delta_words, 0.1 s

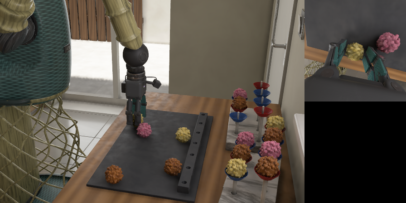R -55 583 1200, 0 100 1, -23 1 -97, 59. Base. Camera 627, 0 40 92, 100 0 0

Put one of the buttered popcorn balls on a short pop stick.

R right 0 close 13 B500500500
